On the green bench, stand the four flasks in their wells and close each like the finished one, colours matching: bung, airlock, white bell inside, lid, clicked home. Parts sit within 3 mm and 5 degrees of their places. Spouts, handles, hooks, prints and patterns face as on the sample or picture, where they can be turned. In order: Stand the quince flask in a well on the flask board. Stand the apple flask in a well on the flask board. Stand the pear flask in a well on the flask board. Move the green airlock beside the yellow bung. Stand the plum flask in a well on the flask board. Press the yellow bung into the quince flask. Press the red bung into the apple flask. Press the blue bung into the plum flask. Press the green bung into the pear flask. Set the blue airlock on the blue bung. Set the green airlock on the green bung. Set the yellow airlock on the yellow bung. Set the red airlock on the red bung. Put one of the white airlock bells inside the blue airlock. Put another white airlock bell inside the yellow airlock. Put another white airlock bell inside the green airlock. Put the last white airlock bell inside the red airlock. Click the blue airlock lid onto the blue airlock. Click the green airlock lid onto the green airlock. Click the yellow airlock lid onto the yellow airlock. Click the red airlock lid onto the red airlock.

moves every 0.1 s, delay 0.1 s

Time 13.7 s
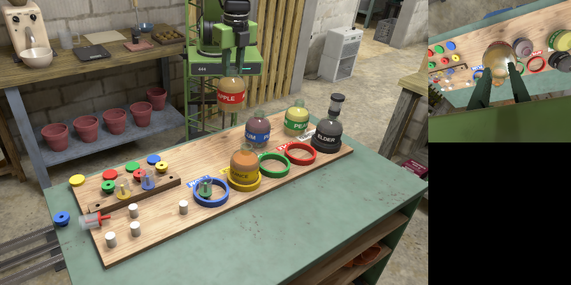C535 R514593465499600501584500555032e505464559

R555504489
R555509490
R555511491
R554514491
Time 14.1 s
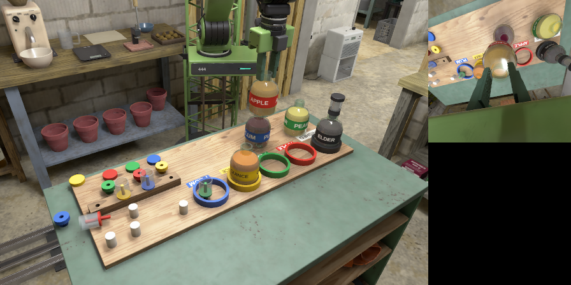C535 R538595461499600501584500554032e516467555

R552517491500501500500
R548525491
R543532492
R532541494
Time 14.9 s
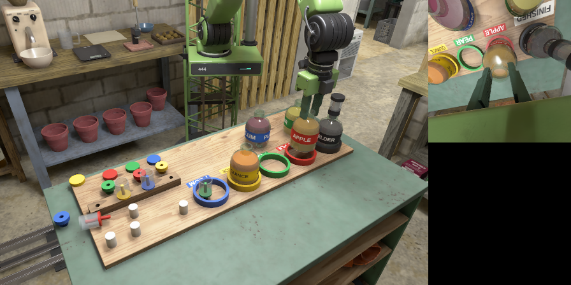C535 R568622456499600501585500553032e538484539

hold
R499499500
hold
hold
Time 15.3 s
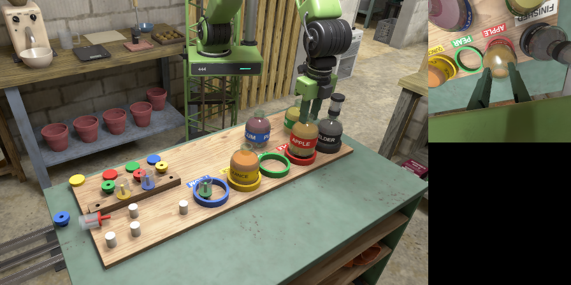C535 R568624456499600501585500553032e538485537

hold
R500499500499501499500
R500500501
R500502501
R500505500
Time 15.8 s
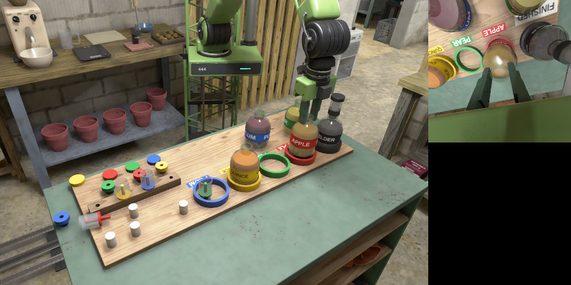C535 R568625456500600500585500553032e538485537

R500508500
R500509500
R500510500
R500509500
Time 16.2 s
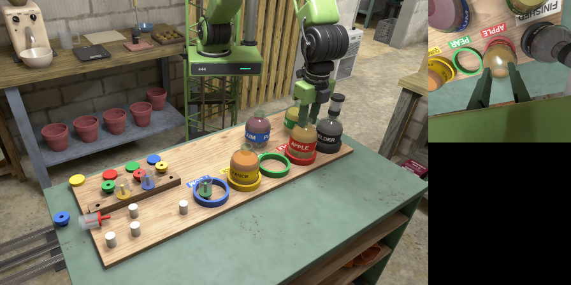C535 R568628456500600501585500553032e539487535

R500505501
hold
hold
hold
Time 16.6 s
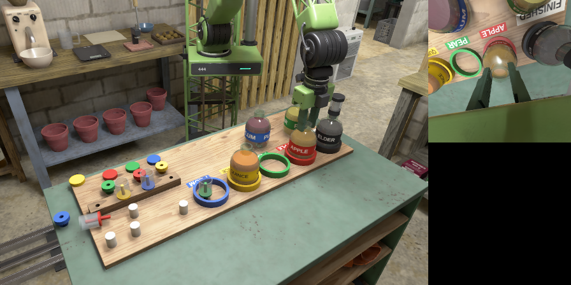C535 R568631456500600501585500553032e539488534

R500501500500500499514
hold
hold
hold
hold
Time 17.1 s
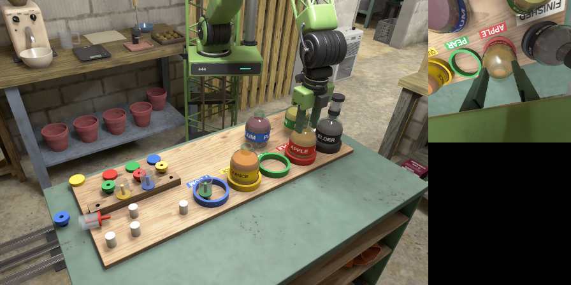C535 R568631456500600501585499553046e539488534

hold
R500491500
R500482501
R500478505500500500503
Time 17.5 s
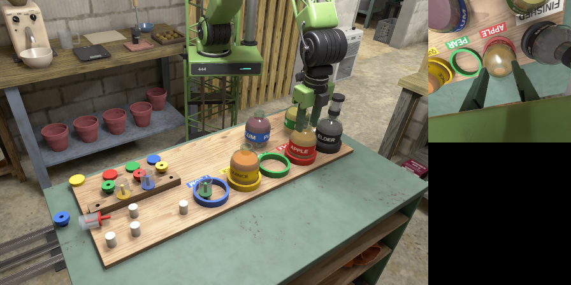C535 R568629456500600501585499553046e539487535

R501481511
R502487524500499500500
R502490537
R503493545499499500500
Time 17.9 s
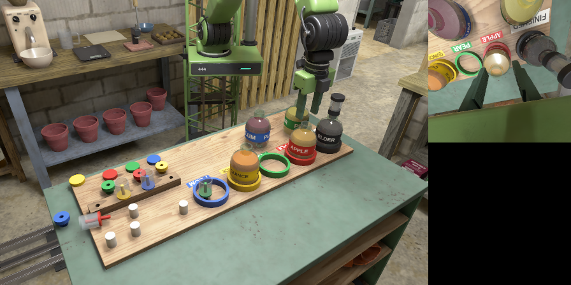C535 R568622463500600500585499553049e537481541

R504495547
R504496547500499500500
R503497543
R503500533501499500500
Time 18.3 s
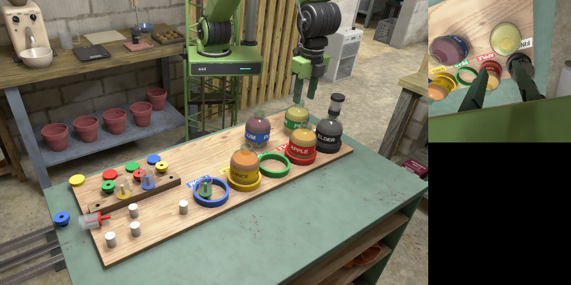C535 R570620483501600499584500554049e538472554

R502503521
R501503510
hold
hold
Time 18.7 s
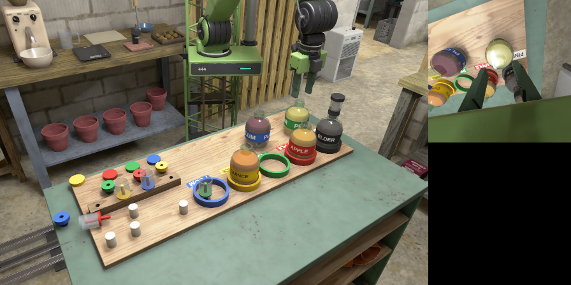C535 R570620491501600500584500555049e538469559

hold
hold
R499508500
R499516500500499501500
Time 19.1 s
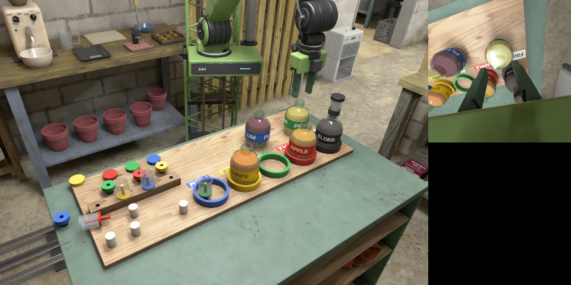C535 R570621491501600500584500555049e538469559

R500519500
R500516500
R500513500
R500511500500500500490
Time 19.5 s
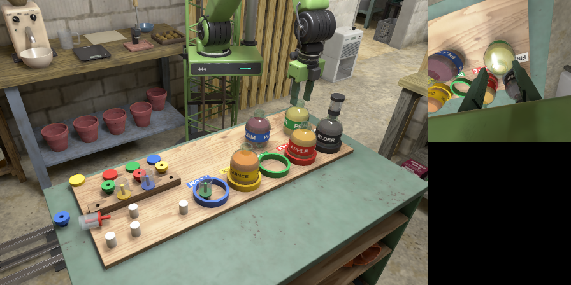C535 R570628491500600500583500556049e540472555

R500507500
R500504500
hold
hold
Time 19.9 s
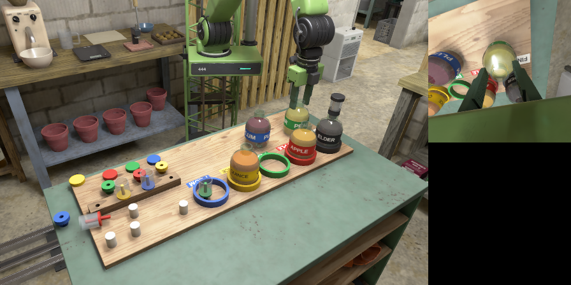C535 R570631491500600500583500556048e541474553

R500500500500500500460
R500500500500500500461
hold
hold
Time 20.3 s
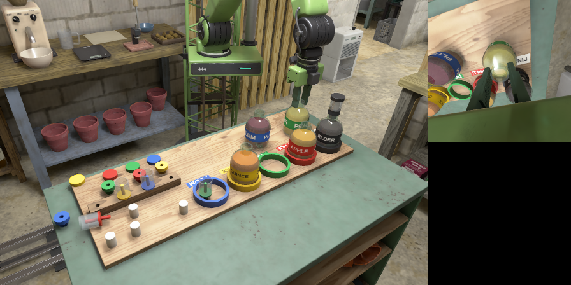C535 R570631491500600500583500556031e541474553

hold
hold
R500492500
R500483500500501500500
R500470500500503500500
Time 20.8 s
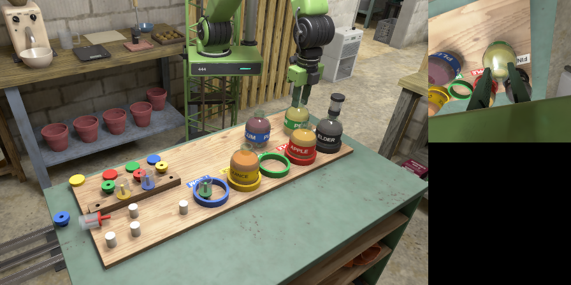C535 R570630491500600500583500556031e541474553

R499458498500506500500
R498449496499510500500
R496445492499513500500
R492447484500514500500
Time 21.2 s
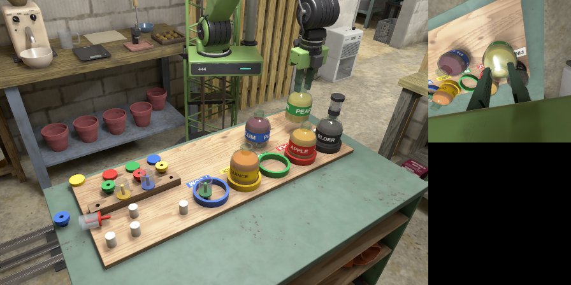C535 R570614490499600500588500548031e536467563

R488453475500514500500
R482466465499514499500
R478480457499514499500
R475496452500515500500
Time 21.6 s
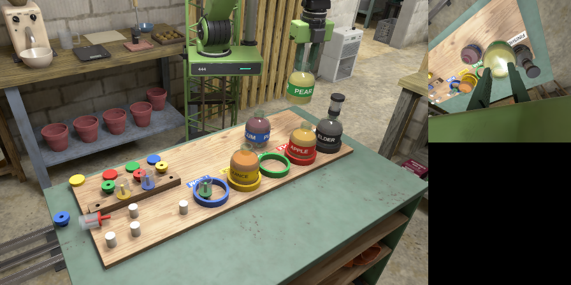C535 R565594481500600500596500529031e530463567

R475507451500515500500
R476515452499514500500
R476520453499514500500
R479527457500514500500
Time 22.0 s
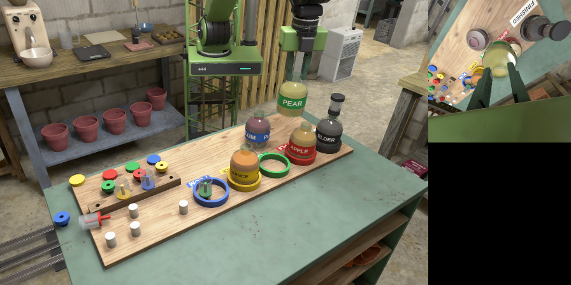C535 R554596460500600500600500507031e526470553

R481535462500514500500
R485543471499514500500
R490546481499513500500
R495539490500509500500
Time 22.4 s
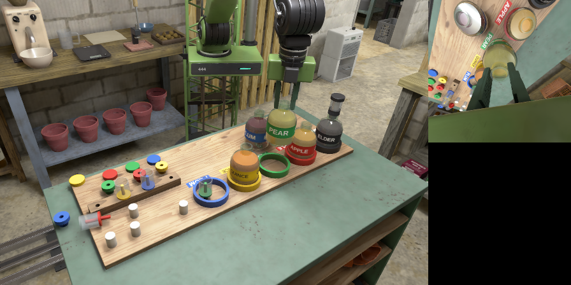C535 R546611443500600500599500486031e524482537

R498528497500505500500
R500514500
hold
hold
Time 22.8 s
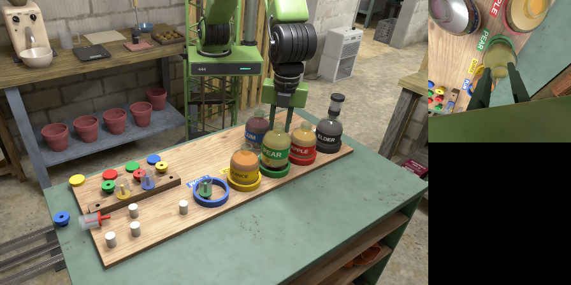C535 R545624441500600499597500477031e524488529

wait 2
R500501501500501501500
R501503501
R501504500
R500505500
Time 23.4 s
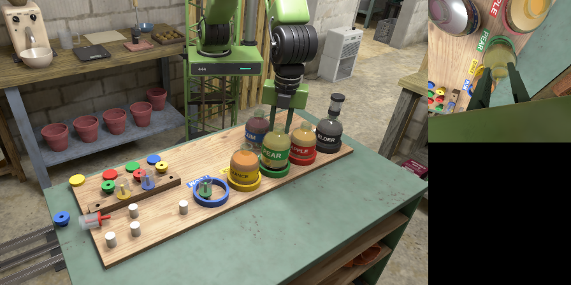C535 R545625441499600499597501476031e525489529

R499507500
R500510500501500500500
R500511500
R500510500
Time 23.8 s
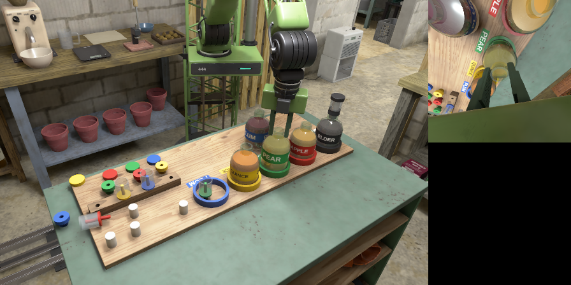C535 R545628441499600500597501476031e525491527

hold
R500500500
R500500500
hold
R500501500500500500515
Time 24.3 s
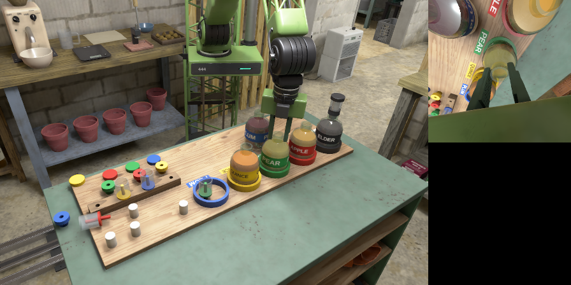C535 R545631441499600500597501476031e526492526

hold
hold
hold
hold
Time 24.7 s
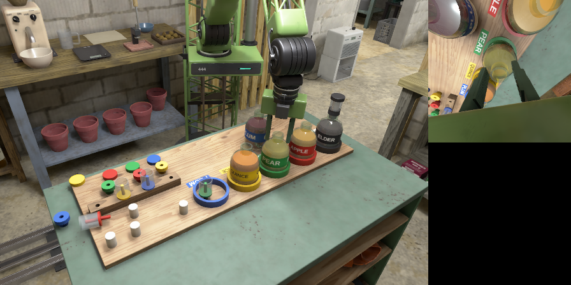C535 R545631441499600500597501476046e526492526

hold
R500489500500500500505
R499478499
R493471495500496500500
R485473490500492500500
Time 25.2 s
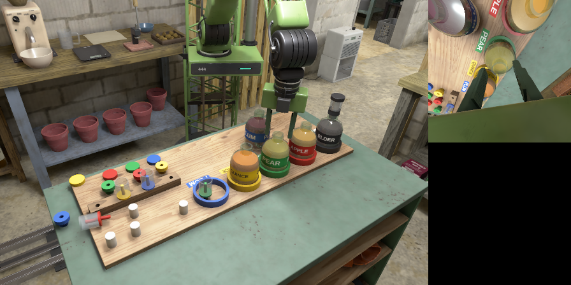C535 R545625441499600500597501477051e525490528

R472482481500489500500
R461491473500487500500
R455500469500485500500
R455503469500485500500
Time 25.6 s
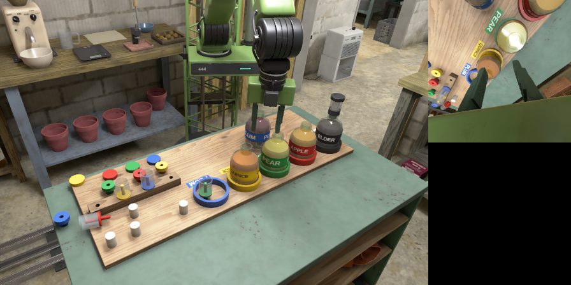C535 R532618431500600500600500494051e518489527

R455502470500485500500
R455504469500485500500
R455507469500485500500
R456510470500485500500
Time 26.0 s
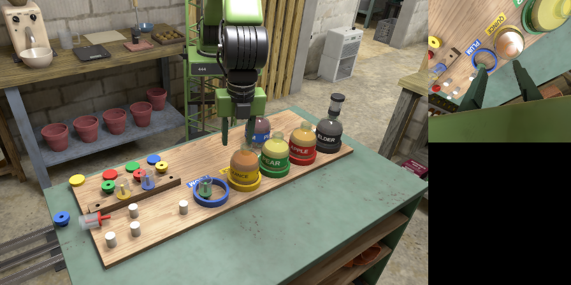C535 R513620418500600500599500517051e507497518

R460519473500485500500
R466526477499486500500
R479527485499490500500
R490523493500495500500
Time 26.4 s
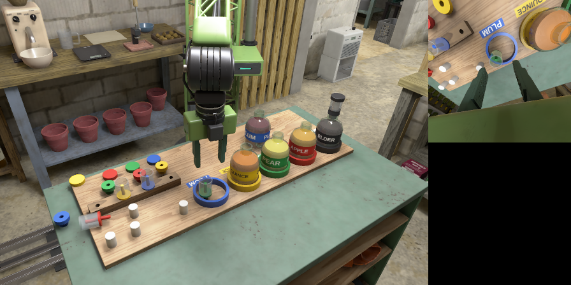C535 R497628407500600500593499537051e498508509

R498513498
hold
hold
hold
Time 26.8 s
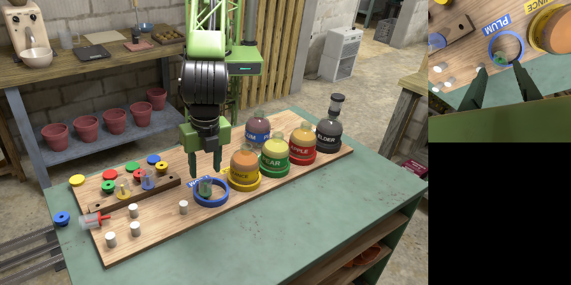C535 R495633406500600501592499540051e496512506

R501510500499500500500
R501519500
R501523500499500500500
R501522500
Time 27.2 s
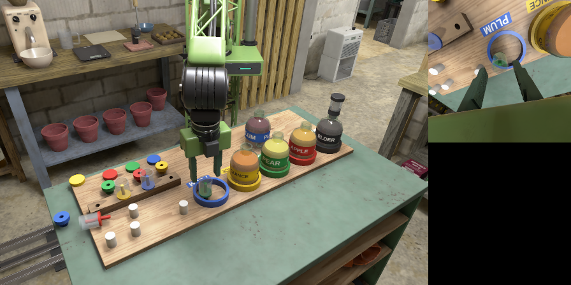C535 R496638406500600500592500540051e496513505

R501517501
R500513500500500500491
R500507500
R500504500
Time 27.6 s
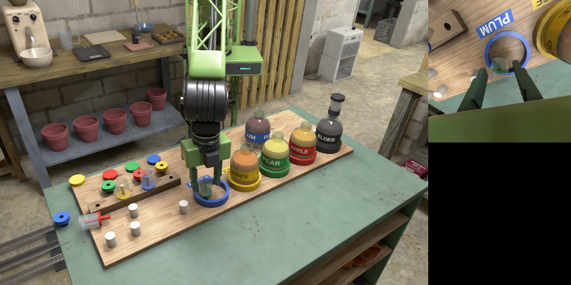C535 R496645406500600499592500540047e496517502

hold
hold
R500500500500500500460
R500500500500500500460
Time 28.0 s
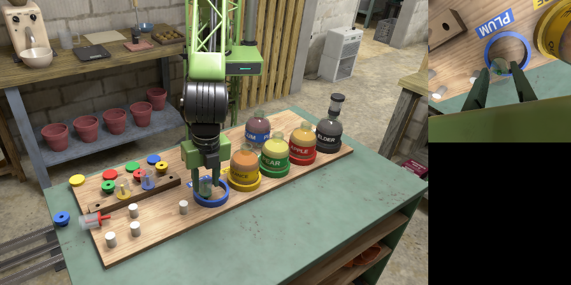C535 R496646406500600499592500540040e496517502

R500500500500500500465
hold
hold
hold
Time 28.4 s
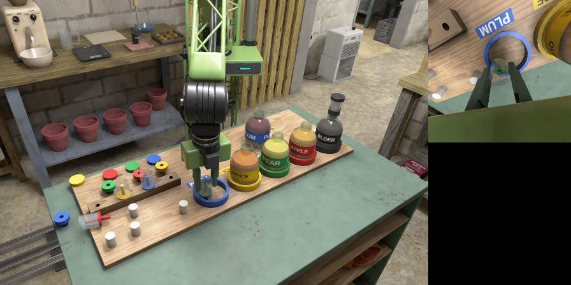C535 R496646406500600499592500540034e496517502

R500493500
R499485500
R498477501
R494475504
